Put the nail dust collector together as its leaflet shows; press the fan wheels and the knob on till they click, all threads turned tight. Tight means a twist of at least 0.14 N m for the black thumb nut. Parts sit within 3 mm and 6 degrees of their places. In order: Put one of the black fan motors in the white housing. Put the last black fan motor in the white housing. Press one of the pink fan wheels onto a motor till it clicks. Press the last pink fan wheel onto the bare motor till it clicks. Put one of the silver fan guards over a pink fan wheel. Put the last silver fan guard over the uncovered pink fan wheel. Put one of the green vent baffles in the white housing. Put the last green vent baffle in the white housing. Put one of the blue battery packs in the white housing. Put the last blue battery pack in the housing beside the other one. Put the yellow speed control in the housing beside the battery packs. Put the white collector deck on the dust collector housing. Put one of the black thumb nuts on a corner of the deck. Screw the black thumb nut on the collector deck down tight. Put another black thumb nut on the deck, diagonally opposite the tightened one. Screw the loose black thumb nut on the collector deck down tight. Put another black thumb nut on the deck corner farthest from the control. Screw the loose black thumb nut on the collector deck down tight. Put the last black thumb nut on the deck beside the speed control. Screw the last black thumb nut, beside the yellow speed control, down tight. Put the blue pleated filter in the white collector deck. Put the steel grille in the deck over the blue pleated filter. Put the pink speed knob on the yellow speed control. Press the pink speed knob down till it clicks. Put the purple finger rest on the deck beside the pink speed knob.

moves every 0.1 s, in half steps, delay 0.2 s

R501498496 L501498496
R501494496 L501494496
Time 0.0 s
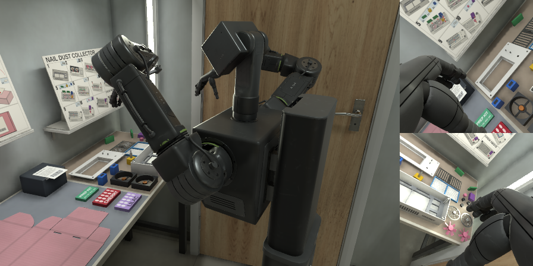C520 R510571561500600500413500549081t513490603i518589604m503590605r489590602l476588586e602541531 L439570509500600500587500451080t513510603i518411604m503410605r489410602l476412586e458519421

R501486496e500488502 L501486496e500488502
R500472498e500474502 L500472498e500474502
R500456498e500458502 L500456498e499458504
R501442496e498448501 L501444496e501450502
R501432496e498444501 L501434496e501446502
R501432496e498444501 L501434496e501446502
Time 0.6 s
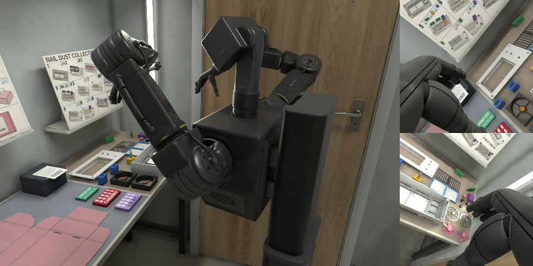C520 R510566561500600500413500549081t513490603i518589604m503590605r489590602l476588586e602535531 L439565509500600500587500451080t513510603i518411604m503410605r489410602l476412586e458513421

R501438496e498444501 L501438496e501446502
R500446498e500446502 L501446496e500448502
R500446498e500448502 L501446496e500448502
R500446498e500448502 L501446496e500448502
R501444496e500448502 L501444496e501448502
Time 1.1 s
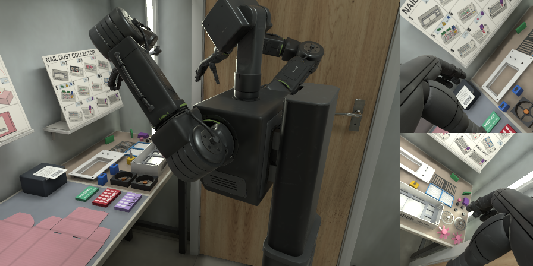C520 R510554561500600500413500549081t513490603i518589604m503590605r489590602l476588586e602523531 L439552509500600500587500451080t513510603i518411604m503410605r489410602l476412586e459501421

R501444496e500448502 L501446496e501448502
R501446496e500448500 L500446498e499450504
R501446496e500448502 L500446498e499450504
R501448496e500448500 L500448498e499448504
R501444496e500446502 L501446496e500446502
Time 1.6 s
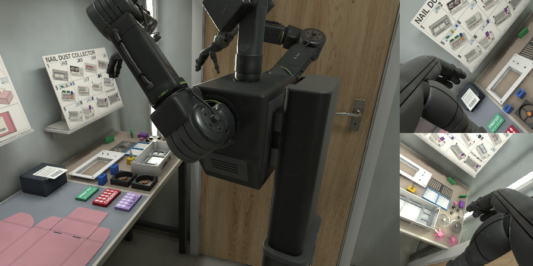C520 R510542561500600500413500549081t513490603i518589604m503590605r489590602l476588586e602512531 L439541509500600500587500451080t513510603i518411604m503410605r489410602l476412586e459490421

R501446496e500446500 L501448496e500446502
R501454496e500448500 L501454496e500448502
R501468496e502460500 L501468496e499460504
hold
hold
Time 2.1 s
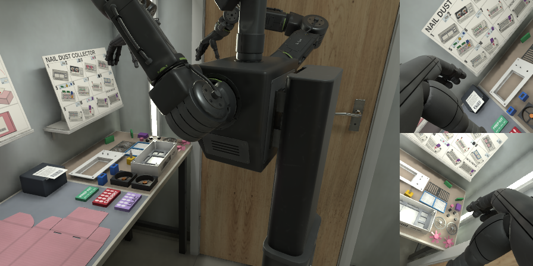C520 R510532561500600500413500549081t513490603i518589604m503590605r489590602l476588586e602501531 L439531509500600500587500451080t513510603i518411604m503410605r489410602l476412586e458479421

hold
hold
R509518490502494499500
R519540482503488497500
R532570473504478493500
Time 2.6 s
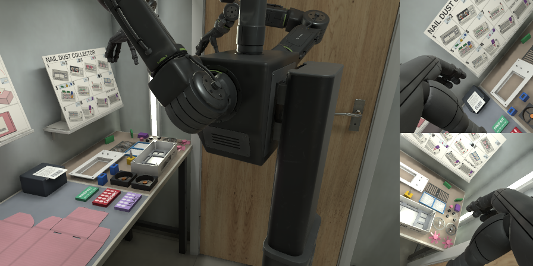C520 R511532561500600500413500549081t513490603i518589604m503590605r489590602l476588586e602500531 L439530509500600500587500451080t513510603i518411604m503410605r489410602l476412586e458478421

R541590467504472491500
R547606462507468489500
R550614459507466489500
R552618457507464489500
R552620455505462487500
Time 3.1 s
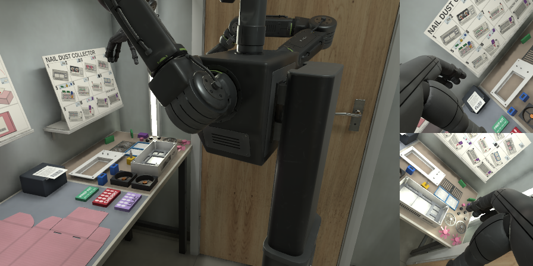C520 R519551555506600505405504531081t513490603i518589604m503590605r489590602l476588586e610505525 L439529509500600500587500451080t513510603i518411604m503410605r489410602l476412586e458478421

R552622455505462487500
R552622455505464487500
R552620457507464487500
R552620455507464487500
R552620455507462487500
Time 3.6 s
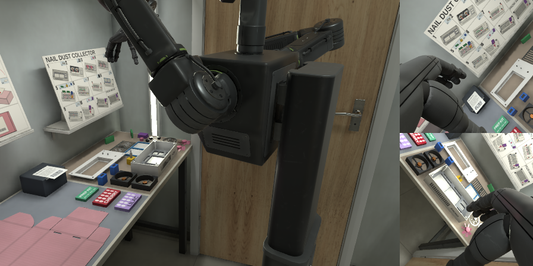C520 R530576547512599512401511505081t513490603i518589604m503590605r489590602l476588586e614506520 L439530509500600500587500451080t513510603i518411604m503410605r489410602l476412586e458478421

R552620455507462489500
R552620455507464489500
R551622453507464487500
R549622453505464487500e482548545
R548622450505462487500e487562544
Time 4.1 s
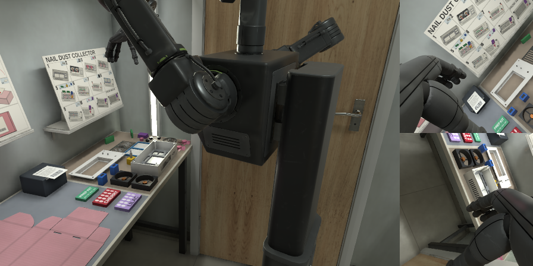C520 R539600540515597520403519482081t513490603i518589604m503590605r489590602l476588586e612506523 L439529509500600500587500451080t513510603i518411604m503410605r489410602l476412586e458478421

R548620450507462487500
R548620450507462487500
R546620450507462487500
R544622449507462487500
R542624447507464487500e445584554 Le500502502
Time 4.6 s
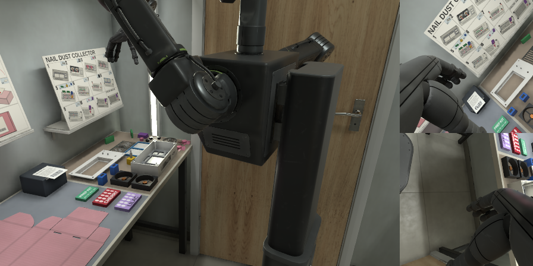C520 R550628530517594529415529457081t513490603i518589604m503590605r489590602l476588586e608522534 L439529509500600500587500451080t513510603i518411604m503410605r489410602l476412586e458478421

R542622447507464487500e415584567
R544622447507462487500
R542622447507460489500e375600563
R538622446507462489500e385614541
R536622439504464491500e408624512
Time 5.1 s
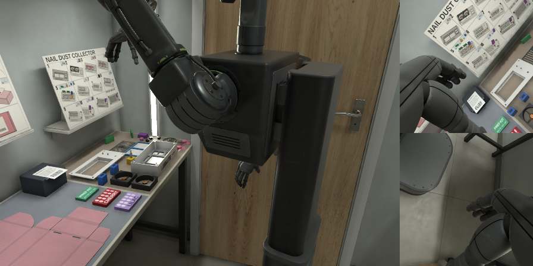C520 R559654520517590539432539438081t513490603i518589604m503590605r489590602l476588586e590541547 L439529509500600500587500451080t513510603i518411604m503410605r489410602l476412586e458479421

R535622436504464491500e435630486
R536622437505464489500e457626466
R536622439505464489500e465624452
R536622439505464487500e463620443
R535622441507464489500e457618434
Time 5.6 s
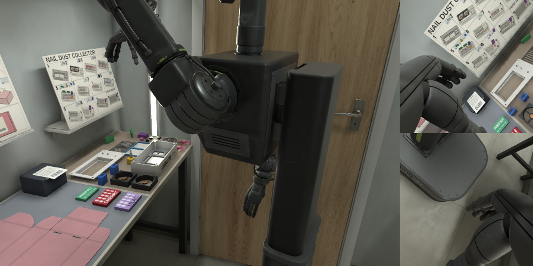C520 R567680509512588547454546424081t513490603i518589604m503590605r489590602l476588586e576567545 L439529509500600500587500451080t513510603i518411604m503410605r489410602l476412586e458479421

R535620441507464489500e454614422
R535620443507462489500e455608408
R533620442507462487500e463604394
R533620444507464487500e479596377
R532614446505466489500
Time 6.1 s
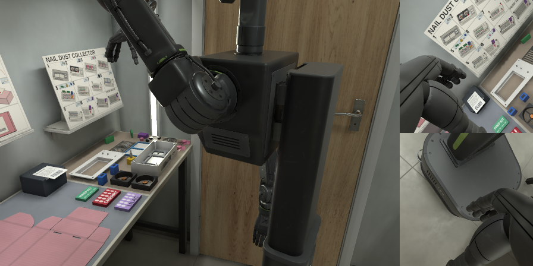C520 R574706498505584553479553418081t513490603i518589604m503590605r489590602l476588586e567591528 L439529509500600500587500451080t513510603i518411604m503410605r489410602l476412586e458479421

R528598453504472491500
R524576461504476493500
R515546475503486495500
hold
hold
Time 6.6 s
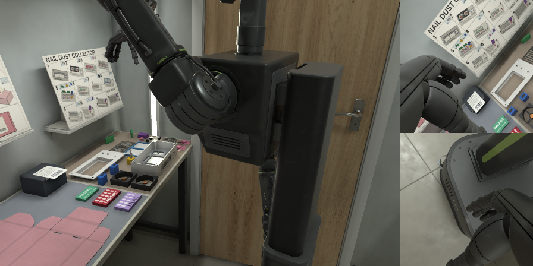C520 R579726489499582557499557418081t513490603i518589604m503590605r489590602l476588586e566605502 L439529509500600500587500451080t513510603i518411604m503410605r489410602l476412586e458479421

hold
hold
hold
L501500494
L498508493500504498500
L492526490498510493500
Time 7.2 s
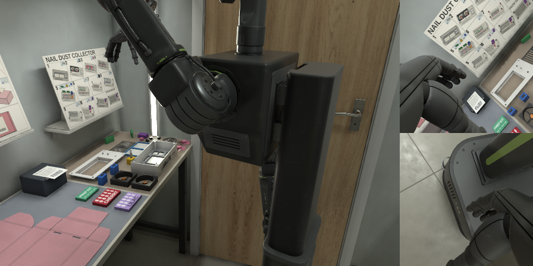C520 R580726488499582557500557418081t513490603i518589604m503590605r489590602l476588586e566606500 L439530509500600500587500451080t513510603i518411604m503410605r489410602l476412586e458479421

L485550484497518489500e449536483
L481574477496524483500e426556473
L477598467497532479500e407580460
L476616457500538475500e398602448
L477634445504542474500e393628432
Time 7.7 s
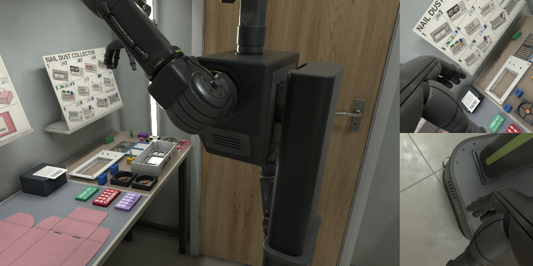C520 R580726488500582557500557418081t513490603i518589604m503590605r489590602l476588586e566606499 L437538507507600497581493442080t513510603i518411604m503410605r489410602l476412586e448487417

L478648433508544475500e398650415
L484658418512544476500e411668395
L487664402517542480500e432680378
L494664385520540486500e455682359
L502662369520534493500e488678344
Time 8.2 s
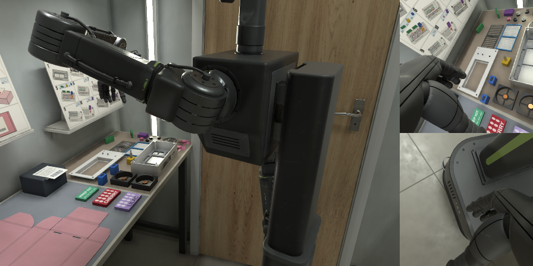C520 R580726488500582557500557418081t513490603i518589604m503590605r489590602l476588586e566606499 L433568494523597497557484420080t513510603i518411604m503410605r489410602l476412586e428517399

R502500500 L509652356520530501500e517660335
L518642346516526508500e542636331
L525626341513524514500e562606334
L532610341508522518500e575572341
L537590346502522523500e581544357
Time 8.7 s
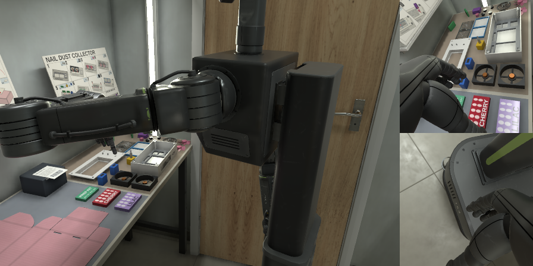C520 R580726488500582557500557418081t513490603i518589604m503590605r489590602l476588586e566606500 L433600467524597505536496407080t513510603i518411604m503410605r489410602l476412586e431549365

L540572355498522524500e579516375
L541554370494522525500e572496394
L540538390493520521500e563484413
L535524412493518519500e549476438
L529516435494514515500e536478455
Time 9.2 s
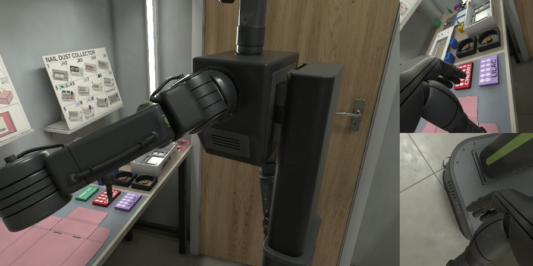C520 R580726488500582557500557418081t513490603i518589604m503590605r489590602l476588586e566606500 L440617436508600504521502402080t513510603i518411604m503410605r489410602l476412586e447553339

L519508457496510509500e523484473
L512504478
hold
hold
hold
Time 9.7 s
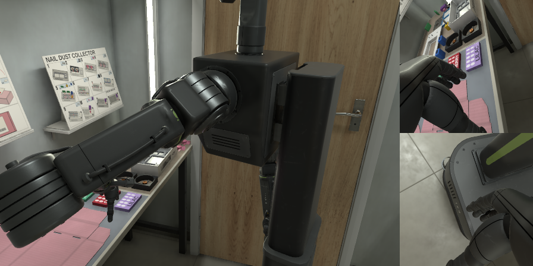C520 R580726488500582557500557418081t513490603i518589604m503590605r489590602l476588586e566606499 L444620425500600501513501401080t513510603i518411604m503410605r489410602l476412586e452550333

hold
hold
hold
L502498500
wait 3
Li499500500m500511500r500504501
Li497500500m500533492r500524499l501513505
Li496500500m501548473r501551481l504539502
Li496500500m502540461r502550460l506553481
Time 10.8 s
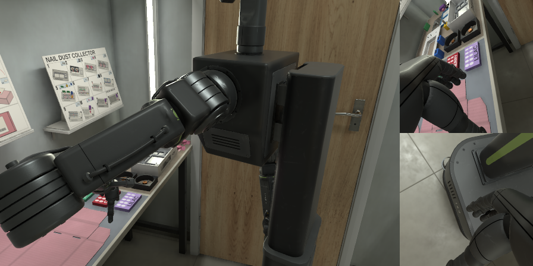C520 R580726488500582557500557418081t513490603i518589604m503590605r489590602l476588586e566606499 L445620425500600500513500401080t513510603i517411604m503424604r489417603l477415587e452550333

Lm502520466r503529456l504540462
Lm501505482l503516464
Lr500500489l501502482
Lm500500498l500500494
Lr500500499l500499498 B501499500
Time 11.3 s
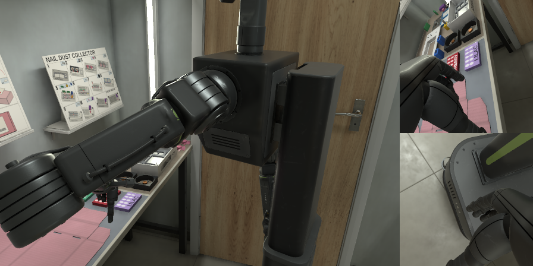C520 R580726488500582557500557418081t513490603i518589604m503590605r489590602l476588586e566606499 L445620425500600500513500401060t513511603i513412604m505463563r492466557l482467553e452550333

Ll500499498 B506494498
B514487495
B522480493
B529473490
B535466488
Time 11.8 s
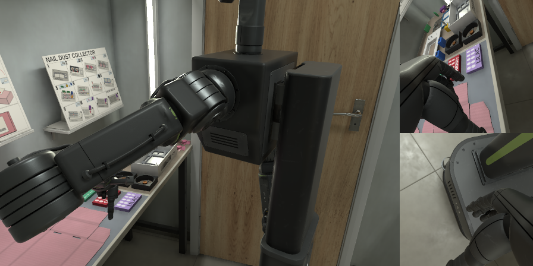C520 R578726494500582557499557418081t513490603i518589604m503590605r489590602l476588586e565606506 L443619432500600501512501401060t513511603i513412604m505463562r492466556l482467550e449550341

B541461486
B545457485
B547454484
B548453484
B548454484
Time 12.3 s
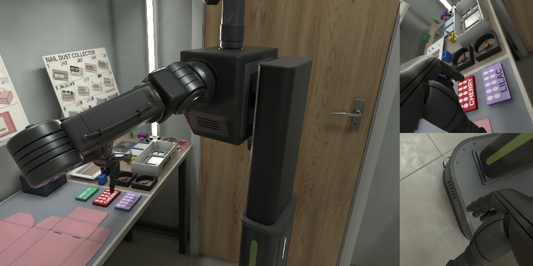C520 R574726519503582557495557418081t513490603i518589604m503590605r489590602l476588586e562606528 L435620464500600500507500400060t513511603i513412604m505463562r492466556l482467550e439550367

B547455484
B544458485
B539463487
B534468489
B527474491
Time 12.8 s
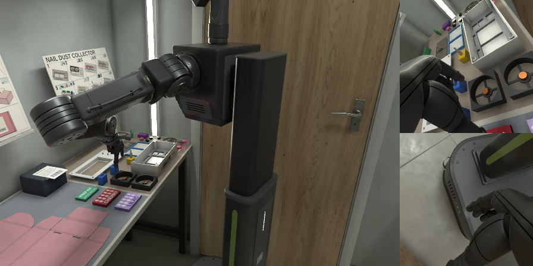C520 R570726553506582556490557418081t513490603i518589604m503590605r489590602l476588586e558606565 L428620507501600500501500400060t513511603i513412604m505463562r492466556l482467550e424550413

B520481493
B512489496
hold
hold
hold
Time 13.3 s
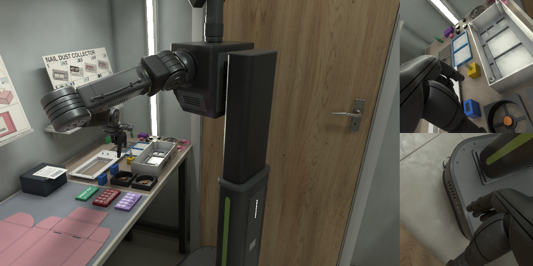C520 R569726565508582556488557418081t513490603i518589604m503590605r489590602l476588586e557606577 L426620522500600500499500400060t513511603i513412604m505463562r492466556l482467550e421550428

hold
hold
hold
hold
hold
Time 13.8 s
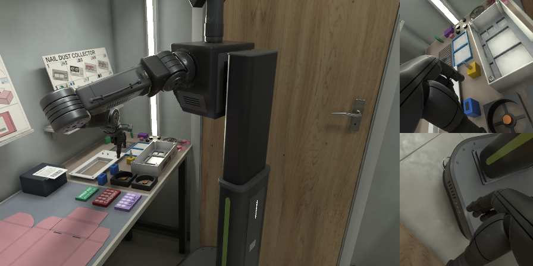C520 R569726564508582556489557419081t513490603i518589604m503590605r489590602l476588586e557606577 L426620521500600500499500400060t513511603i513412604m505463562r492466556l482467550e420550428

L502522499t500499500i500501500
L500548498t500494501i500507501
L500580498t500488501i500512501
L499598498t500485501i500510500
L500598498500500502500t500487500
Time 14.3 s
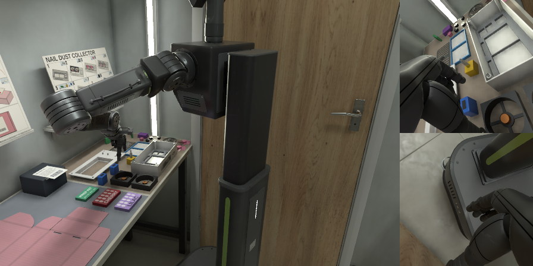C520 R569726564508582556489557419081t513490603i518589604m503590605r489590602l476588586e557606577 L426626521501600500499500400050t513505604i513421607m505463562r492466556l482467550e420553429

L500584498t500488500i500506499
L502554499t500487500i500509500
Lt500488500i500511500
L500508498t500491500i500511500
Lt501491498i501511498m500500499r500500499l500500499
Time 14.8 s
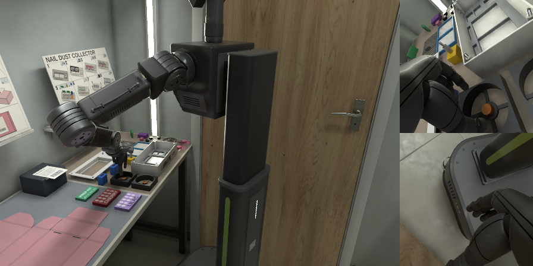C520 R569726564508582556489557419081t513490603i518589604m503590605r489590602l476588586e557606577 L426642520500600500499500400023t513485605i513434606m505463562r492466556l482467550e421561433

Lt500501500i500503500m500501500r500500499l501500500
Lt500499500i500503500m500500501
L502506500t501486496i502515495m500500499r500500499l500500499
L501520502t500497500i500504499m500499500r500500501l500501500
L501532502500502500500t499503501i499496501
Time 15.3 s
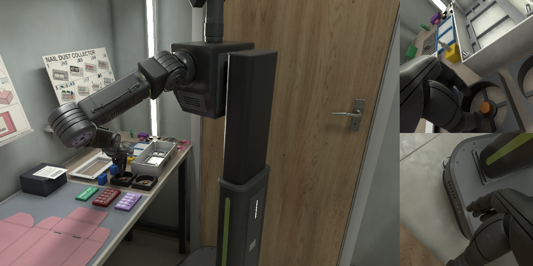C520 R569726564508582556489557419081t513490603i518589604m503590605r489590602l476588586e557606577 L426642520500600500499500400009t513477604i514446605m505464562r492466555l482467550e421561433

L501538502t499508502m500500501r500500501l500500501
L502536500
L502532500
L500522498
hold
